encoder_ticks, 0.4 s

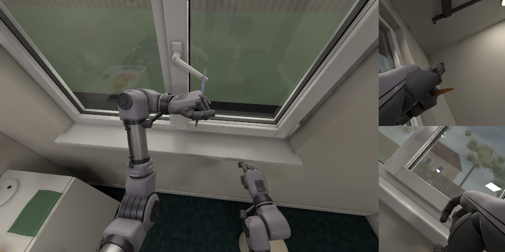R joints -21 0 129 0 -27 0, 459 -271 302, 70 0 -71, 71 0 70, 22, tips 15 21 108, 23 72 110, 5 43 74, -11 40 66, -27 38 59. L joints 53 -16 87 95 -101 -30, 483 -104 622, -41 -74 -53, 12 54 -84, 0, tips 54 -100 77, 22 -41 54, 5 -43 51, -12 -42 46, -29 -44 51. Torso joints 548. Base. Head -6 50. Camera 237 -9 918, 64 -7 -77, -11 -99 0
1808,2046,3521,2051,1745,2043,22,15,21,108,23,72,110,5,43,74,-11,40,66,-27,38,59,2652,1863,3034,3129,904,1710,0,54,-100,77,22,-41,54,5,-43,51,-12,-42,46,-29,-44,51,548,0,0,2048,1979,2617

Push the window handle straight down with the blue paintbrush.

1808,2038,3524,2055,1742,2033,22,15,21,108,23,71,110,5,44,73,-12,40,65,-27,38,59,2589,1886,3088,3116,970,1798,0,55,-99,78,22,-48,56,5,-47,53,-12,-43,46,-28,-43,48,548,0,0,2048,1981,2617
